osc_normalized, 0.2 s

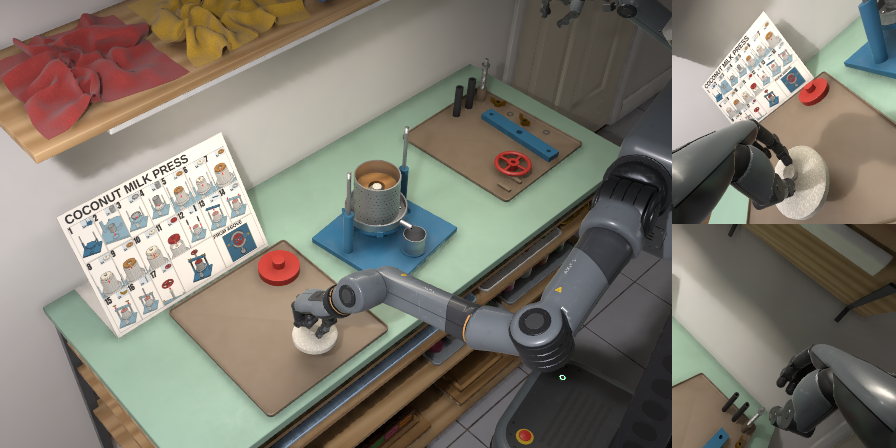R 490 -403 1162, 34 1 -94, 94 0 34, 27, tips 17 25 123, 25 68 124, 6 68 125, -13 40 66. L 528 537 868, 4 10 -99, -100 0 -4, 5, tips 15 -32 123, 25 -64 124, 6 -44 64, -13 -42 57. Base. Camera -145 1377 2236, 42 -57 -70, -81 -59 0

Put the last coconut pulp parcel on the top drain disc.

[0.000, 0.000, 0.000, 0.000, 0.000, 0.000, 0.44, 0.000, 0.000, 0.000, 0.000, 0.000, 0.000, 0.000, 0.000, 0.000, 0.000, 0.000, 0.000, -0.042, -0.160, 0.227, -0.006, 0.006, 0.015, 1.00, 0.000, 0.000, 0.000, 0.000, 0.000, 0.000, 0.000, 0.000, 0.000, 0.000, 0.000, 0.000, 0.000, 0.000, 0.000]
